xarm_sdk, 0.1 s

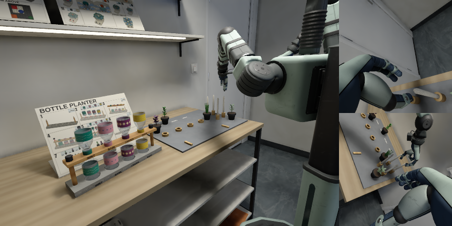R 388 -235 1133, 1 0 -100, 64 76 1, 81, tips 13 -10 103, 18 89 104, 3 90 105, -11 90 102. L 619 -17 1017, 0 0 -100, -81 59 0, 34, tips 12 -16 104, 20 -62 106, 5 -62 105, -9 -34 56. Base. Camera -463 679 1218, 93 -24 -28, -27 -96 -5
right.set_servo_cartesian([387.7, -235.1, 1133.1, 179.7, 0.3, 139.9])
right.set_gripper_position(850)
right.move_thumb(12.5, -10.4, 103.3)
right.move_index(17.7, 89.0, 104.3)
right.move_middle(3.3, 89.6, 105.3)
right.move_ring(-10.5, 89.9, 102.2)
left.set_servo_cartesian([618.5, -16.6, 1017.4, 180.0, 0.1, -126.2])
left.set_gripper_position(355)
left.move_thumb(12.5, -15.9, 104.2)
left.move_index(19.6, -62.1, 105.6)
left.move_middle(5.4, -62.2, 105.4)
left.move_ring(-8.6, -33.9, 55.5)
base.move(0.0, 0.0, 0.0)

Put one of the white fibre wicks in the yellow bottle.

right.set_servo_cartesian([388.6, -237.5, 1132.2, 179.6, 0.2, 139.8])
left.set_servo_cartesian([619.2, -18.9, 1016.9, 179.9, 0.1, -126.2])
left.set_gripper_position(358)
left.move_thumb(13.0, -15.4, 104.3)
left.move_index(19.7, -62.3, 105.6)
left.move_middle(5.4, -62.4, 105.5)
left.move_ring(-7.9, -33.5, 55.6)
base.move(0.0, -0.1, 0.0)
